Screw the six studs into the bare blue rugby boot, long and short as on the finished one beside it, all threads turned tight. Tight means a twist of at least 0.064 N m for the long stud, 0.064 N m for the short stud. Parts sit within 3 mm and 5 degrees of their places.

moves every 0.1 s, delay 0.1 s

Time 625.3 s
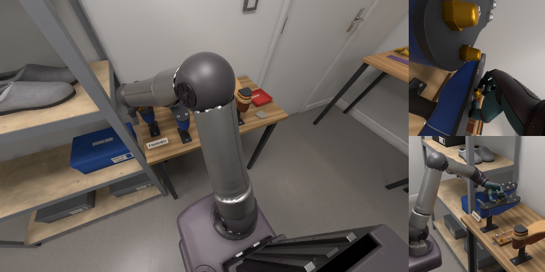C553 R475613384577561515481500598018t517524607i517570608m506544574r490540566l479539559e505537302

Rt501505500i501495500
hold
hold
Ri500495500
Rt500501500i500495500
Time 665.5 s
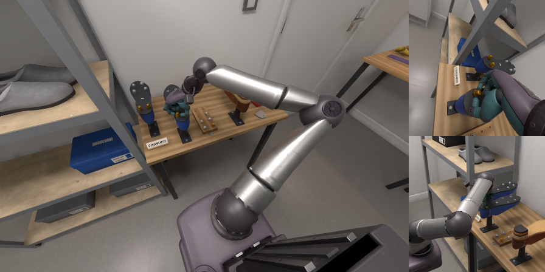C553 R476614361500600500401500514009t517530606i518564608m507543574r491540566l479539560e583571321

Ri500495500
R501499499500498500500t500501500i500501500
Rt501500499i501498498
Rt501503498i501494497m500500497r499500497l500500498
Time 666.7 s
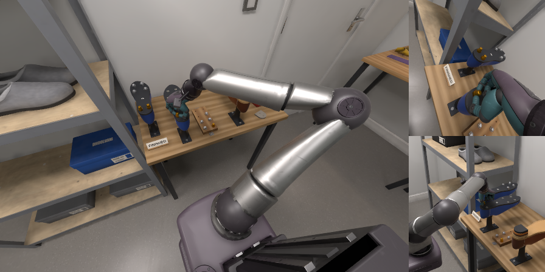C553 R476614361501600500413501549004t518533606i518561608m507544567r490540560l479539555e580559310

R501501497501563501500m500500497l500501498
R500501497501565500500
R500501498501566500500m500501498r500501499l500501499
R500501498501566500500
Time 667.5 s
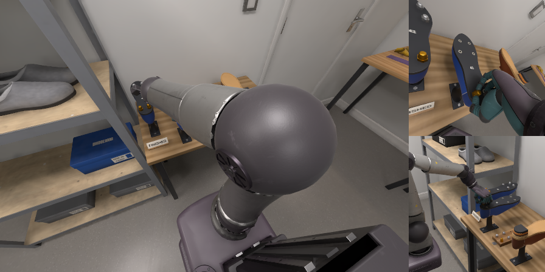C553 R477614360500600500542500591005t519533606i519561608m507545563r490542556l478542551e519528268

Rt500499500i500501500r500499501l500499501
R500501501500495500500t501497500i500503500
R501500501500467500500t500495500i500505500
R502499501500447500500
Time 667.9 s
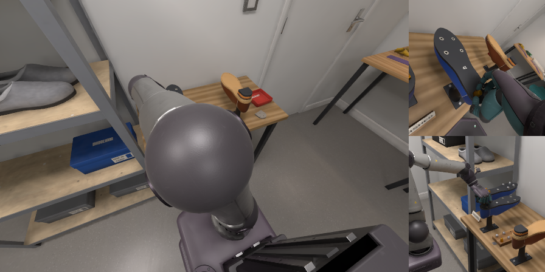C553 R477614360500600500564500577007t518532606i519562608m507545563r490542557l478541552e504531265

R502500501499438500500i500503500m500500501
R500502501499434500500i499502499m500499505r500499504l501500502e617506547
R498502501500433500500m500499506l501497503
R499501501501434501500i499500500m500500506l501499505
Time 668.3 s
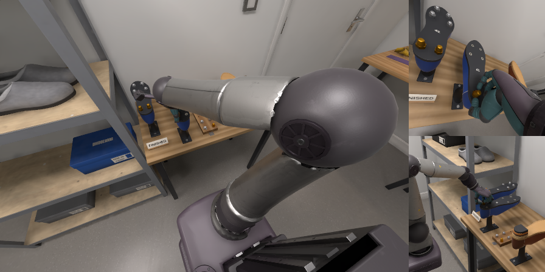C553 R477614361501600499497501600013t518528606i518567608m507544565r490541559l478541553e535528274

R499500501501436501500i499500500m500500506r499501504e602552567
R500500501501437501500m500500505l500500503
R499500501501438500500r500501503l500500502
R500501501500438500500m499500502r500500502l500500502
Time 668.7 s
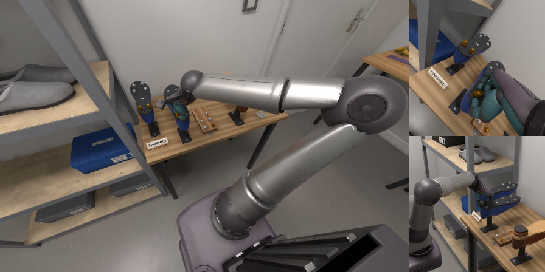C553 R477614361500600500439501579013t518528606i517567608m507544572r490541563l478539557e568542295

R499501501500436500500
R499501500500443501500t500505500i501495500m500500501r500499502
R499501500500461501500
hold
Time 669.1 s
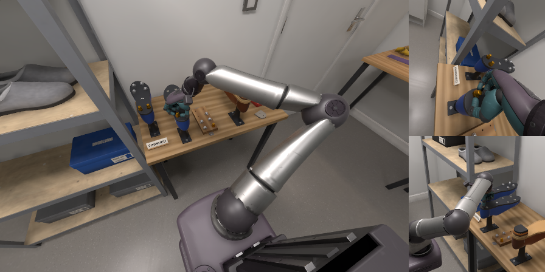C553 R476614361500600500401500517010t518530606i518565608m506543574r490541566l478539559e583569319

R500500498500492500500i500495500
Rt500500501i499500500
Rt500499499i500497498m500500499r500500499
R501500499500510500500t500503498i501494497m500500497r500500497l501500498
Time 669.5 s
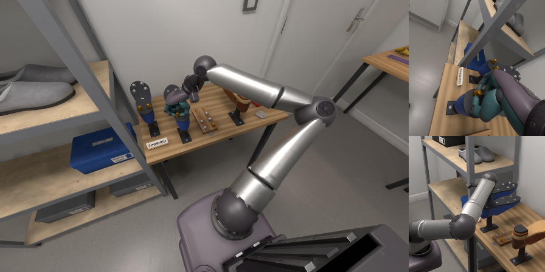C553 R476615361500600500400500505006t518532606i518562608m507544574r490540566l478539559e583575325

R501499499500532500500t501507496i502491495e501462465
R502499499501552500500m500500497r500500497l501501497
R502499498501562500500t501508497i502490496m500500497r500500497
R502499498501564501500m500500497l501500498e449410416
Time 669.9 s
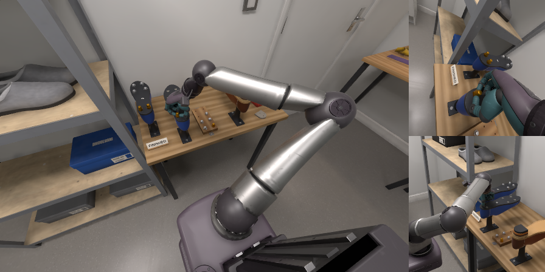C553 R476615361501600500408501539005t518533605i518561607m507544571r490540563l479540557e582566316

R501500498501562501500t500507497m500500497r500500497l500500498
R501500498500561501500m500500497l500500498
R501500498501563501500m500500497r500500497l500500498
R501501498501568500500i501490494m500500497r500501497l500501498
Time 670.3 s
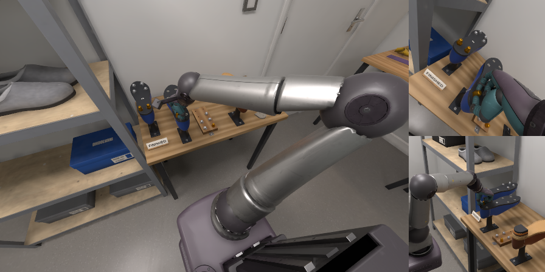C553 R477614361500600499454501589004t518533606i519561608m507544567r490540560l479540554e564539290

R501501497501572500500
R501501498501573500500m500501498l500501498e371494450
R500501498501563500500t500504498i501494497m500500499l500500499
R500501498501541500500t500501500i500499500m500500501r500499501l500499501
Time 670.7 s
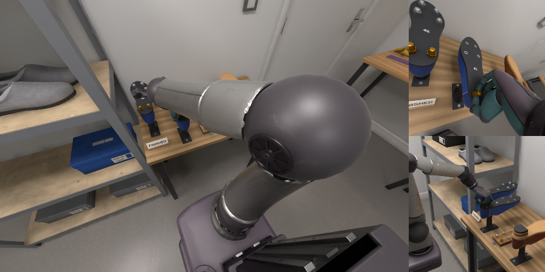C553 R477614361500600499521501598005t518533606i518560608m507544564r490541557l478541552e527528271

Rt500498500i500502500
R501500500500508500500t500496500i500504500
Rt500494500i499506500m500500502r500500502l500500502
Rt500494500i499506499m500499505r500500502l501499502
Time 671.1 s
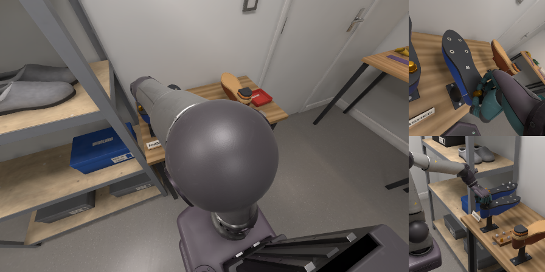C553 R477615360500600500553500585007t518531606i518562608m507544565r490540558l478540553e508530265

Rt500498500m500500506r500501504l501498503
Rm500500506r500500504l501498503
Ri500499500m500500504r500500504
Rl500500502
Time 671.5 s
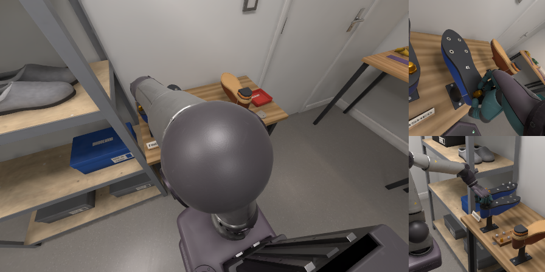C553 R477615360500600500554500584014t518527606i517568607m507543572r490540563l479538557e507531265

R501499500500497500500m500500502r500500502
R501499500500483500500r500500502
R501499500500465500500l500501501
R502500501500449501500e599493534
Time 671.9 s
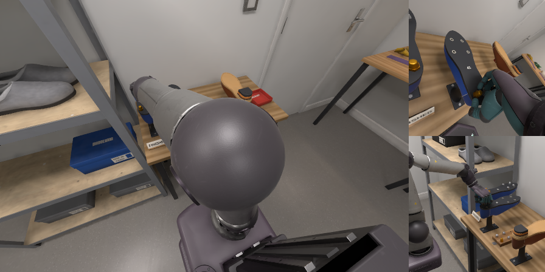C553 R477614360501600500550500587013t518527606i517567608m507543574r490540565l479538558e510530265

R501501501499437501500l500501501
R500500501500432501500
R499500500501432500500
R499500501501435501500
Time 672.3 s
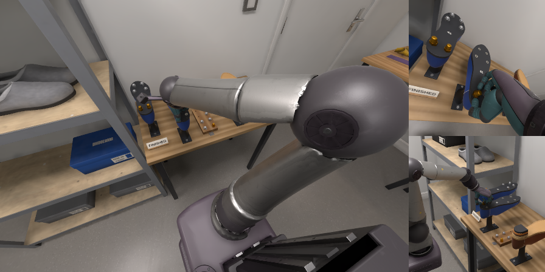C553 R477614361500600499480501598013t518527606i517567608m507543574r490540566l478539559e542530278

R500500501501437501500
R500500502500437501500
R500501501500435500500
R499501501500431500500t500501500i500499500
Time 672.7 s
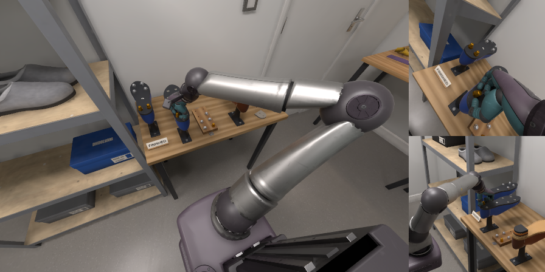C553 R476614361500600500421501562013t518527606i517567608m507543574r490540566l478539559e574548301

R499502500500442500500t500505500i501495500e514580570
R499502500500462501500
Ri501495500
Ri500495500
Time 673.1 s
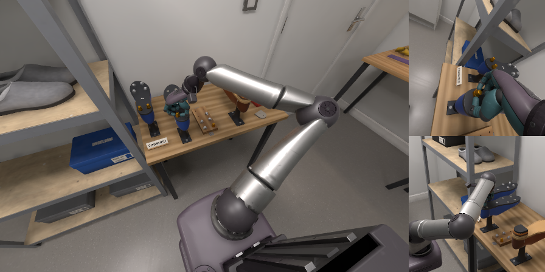C553 R476615361500600500400500508007t518531606i518563608m507543574r490540566l478539559e583574323

Rt500501500i499500500
Rt500498500i500498499
R501499499500513500500t500502498i501495497m500500498r500500498l501500499
R501499499500533500500t501506497i502491496m500500497r500500497l501500497
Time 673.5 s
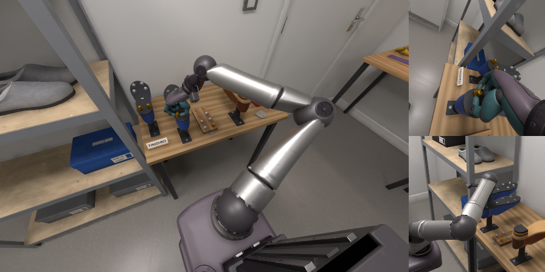C553 R476614361500600500400500506007t517531606i518562608m507543574r490540566l478539559e583576325

R502499498501551500500t501507497i502491496m500500497
R502499498501560500500t501508497i502490495m500500497r500500497e472415424
R502499497501563501500i502489495m500500497r500500497l500500498
R501500497501563501500m500500497l500500498
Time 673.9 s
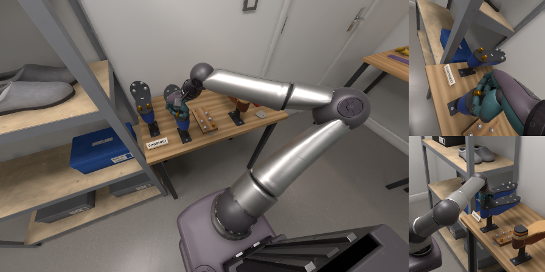C553 R477614361501600500417501555004t518533606i519561608m507543571r491540562l479539556e580559310

R501500497501563501500m500500497r500500497l500500498
R501501497501565501500m500500497r499500497l500501498
R500501498501567500500m500500497l500501498
R500501498501568500500i501489493m500500497r500501498l500501498
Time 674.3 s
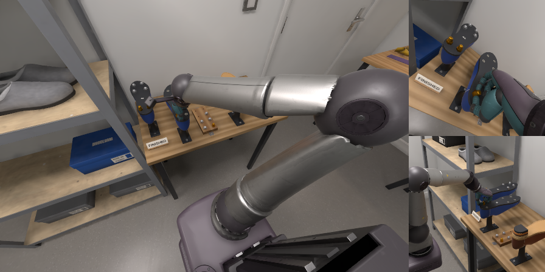C553 R477614361500600500472500596004t518533606i519561609m507543567r490540559l479540554e556534284

R500501498501569500500
R499501498501569500500m500501498r500501498l500501498
R499500498501561500500t500505498i501494497r500500499l500500499e394515475
R499501499501541500500t500501500i501499500m500500501r500500501l500500501
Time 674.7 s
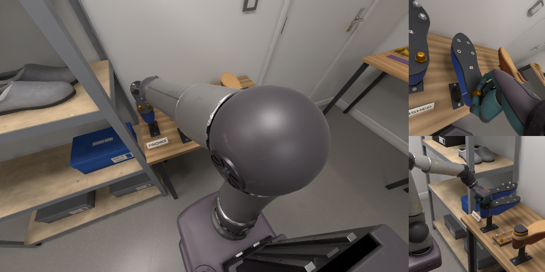C553 R477614360500600499545500589005t518533606i519560609m507544564r490541557l478541552e518529268

R499501500501514500500t500498500i500502500
R500500501500483500500t500496500i500504500r500500501e530493506
R501500501500458500500t500493502i499507500m500500502r500499501l500499501
R502499501499443500500t500494501i499506499m500500505r499500503l501498503
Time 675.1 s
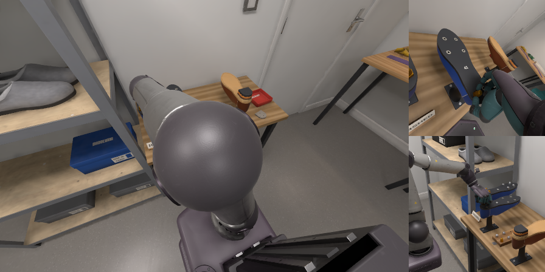C553 R477614360500600500560499580007t518531606i519562609m507544565r491541558l478541553e506531265

R501500500500436500500t500498500i499503499m500500506r500500504
R500501501500434500500i499500499m500500506r500500503l501499503
R499501501500435501500m500500504r500500502
R499501501500436501500r500500502l500500502
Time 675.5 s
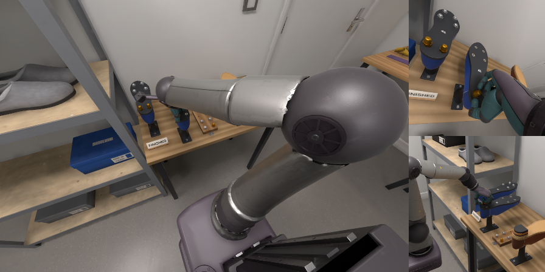C553 R477614361501600499489501599014t518526606i517567608m507544572r490540562l479539556e539529276

R499500501500438501500m500500502r500500502
R500500501501438501500r500500502l500500502
R500500501501438501500r500500502l500500502
R499501501500436500500
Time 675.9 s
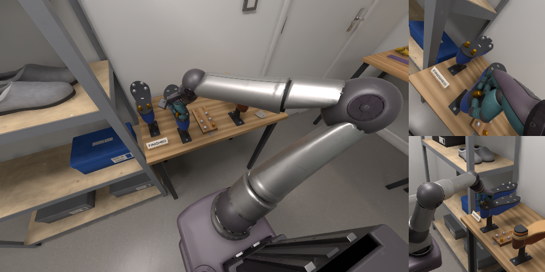C553 R476614361500600500428501569014t518527606i517567608m507543574r490540564l479539558e571544297

R499502501500438500500t500505500i501495500
R499502500500454500500r500500501
R500501499500473501500i501495500
Ri500495500
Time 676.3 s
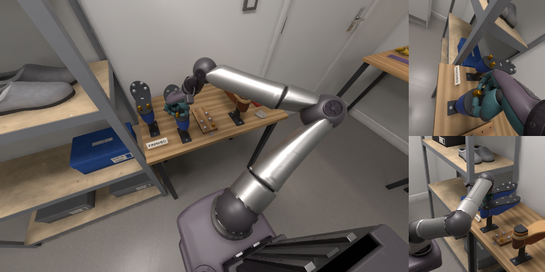C553 R476615361500600500401500516008t518531606i518563608m507543574r490540566l478539559e583570320

R500499498t500501500i500497500
Rt500502500i500500499
Rt500498500i500498499
Rt500502498i501495498m500500499r500500499l500500499
Rt501505497i502491497m500500497r500500497l501500497
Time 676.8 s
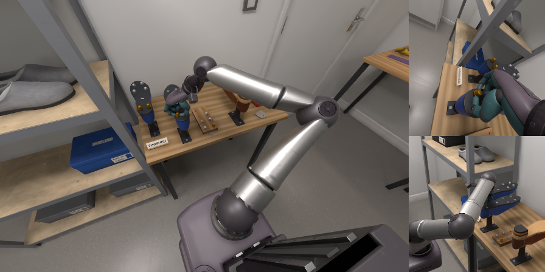C553 R476614361500600500400500509006t517532607i518562608m507543574r490540566l479539559e583574324

R500500499500504500500t501508496i502490495
R501500499500524500500m500500497r500500497
R502500499501545500500t501508497i502490495m500500497r500500497l501501497e491440446
R502500498501558500500m500500497
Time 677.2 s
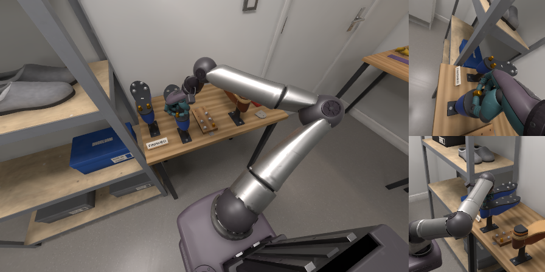C553 R476614361500600500403500522005t518533606i518560608m507544571r491540563l479539557e583572321

R502500498501562500500m500500497r500500497
R502501497500561501500i501489494m500500497r500500497l500500498
R501501497500561501500e415427420
R501501497500561501500m500500497r499501497l500500498
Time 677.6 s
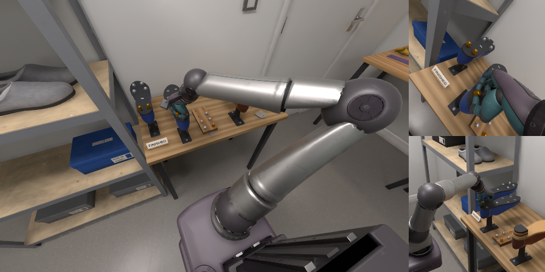C553 R477614361500600500437500578004t518533606i519561609m507544567r491540559l479540553e571545297

R501501497501565500500
R501501498501569500500
R500501498501572499500m500501498r500501499l500501499
R500501498501570500500t500507497i501491495e373505458
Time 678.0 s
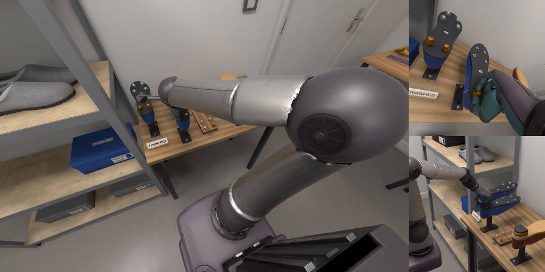C553 R477614361500600499495501600004t518533606i519560608m507544565r490540557l479540552e540529276

R499501498501553500500t500503499i500496498m500500499
R499501499501530500500t500499500i500501500m500499501r500499500l500499501
R500501500500498500500t500497501i500503500
R501500501500470500500t500495501i500505500
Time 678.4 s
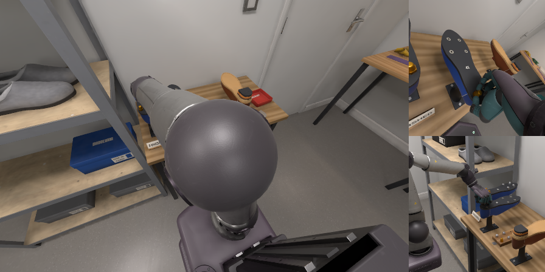C553 R477615360500600500555500583005t518532606i519561608m507544564r490541557l478540552e508530265

R502500501499450500500t500494500i499507500m500500504r500499502l501499502e593491529
R501500501499441500500t500497500i499505500m500500506r500501505l501498503
R500500501500437500500i499502499m500500506r500500505l501499505
R499500500501436500500m499500506r500499504
